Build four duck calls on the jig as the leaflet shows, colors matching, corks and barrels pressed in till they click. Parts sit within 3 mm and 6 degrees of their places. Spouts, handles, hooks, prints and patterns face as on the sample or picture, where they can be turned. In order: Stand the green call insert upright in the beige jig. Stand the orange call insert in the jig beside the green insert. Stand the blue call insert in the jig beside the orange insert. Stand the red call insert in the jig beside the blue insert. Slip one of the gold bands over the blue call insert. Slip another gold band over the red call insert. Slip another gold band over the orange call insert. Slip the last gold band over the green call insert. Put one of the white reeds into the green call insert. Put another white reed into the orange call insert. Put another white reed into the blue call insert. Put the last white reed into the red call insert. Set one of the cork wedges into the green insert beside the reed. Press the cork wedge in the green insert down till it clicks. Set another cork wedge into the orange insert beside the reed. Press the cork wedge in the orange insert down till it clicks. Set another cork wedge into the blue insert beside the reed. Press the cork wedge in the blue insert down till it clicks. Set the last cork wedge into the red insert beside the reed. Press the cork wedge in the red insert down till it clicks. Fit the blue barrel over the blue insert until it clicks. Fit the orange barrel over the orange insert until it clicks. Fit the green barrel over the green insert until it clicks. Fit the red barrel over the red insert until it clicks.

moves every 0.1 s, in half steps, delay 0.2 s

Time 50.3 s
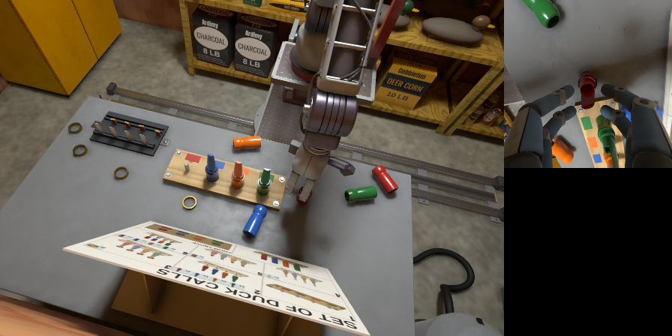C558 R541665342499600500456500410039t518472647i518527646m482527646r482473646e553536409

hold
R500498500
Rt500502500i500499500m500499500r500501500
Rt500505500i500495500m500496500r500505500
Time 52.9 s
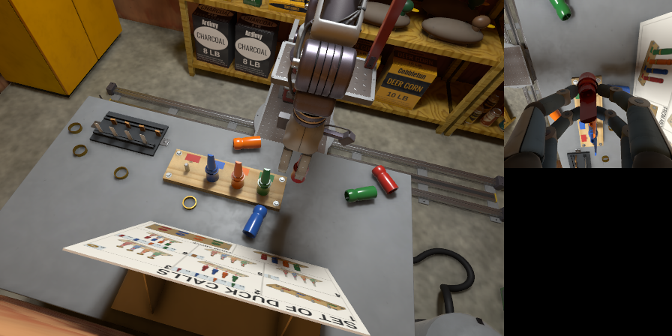C558 R529637340500600500474499403025t518480646i518520646m482514644r482488644e551529421

R370494501501434501500t500505499i500492498m500500501r500499500
R370496511499430501500i500493498m500501501r500498501
R375494528499426501500
R379500541500426503500t500504499i500495499m500502501r500497501
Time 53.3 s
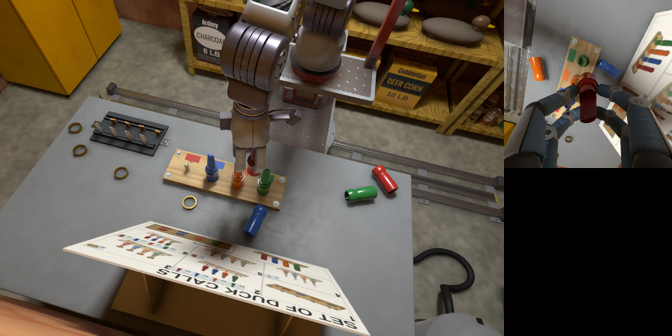C558 R502633338500600500519500402025t518480646i518520646m482514644r482488644e540533418

R388518549500430503500t500503499i500496499m500503501r500497501
R402544547500438503500i500497499m500504501r500496501
R430576536501454501500t500502499
R458592522501470501500i500497499
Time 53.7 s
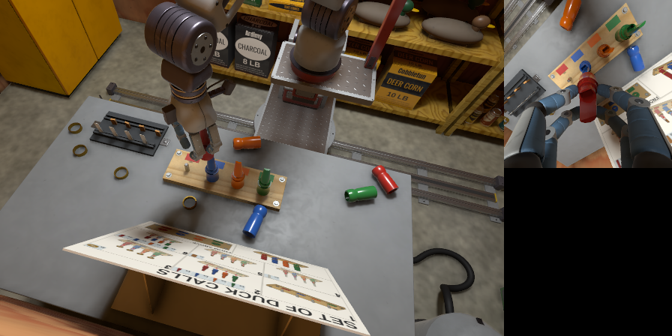C558 R476634346500600499565499424026t518479647i518521647m482515645r482485645e529537418

R481582509500486500500t500503499i500496499
R493554504t500506499i500492498m500496499r500504499
R499526501t500507498i500491497m500495498r500505498
Ri500490497m500495498r500505498
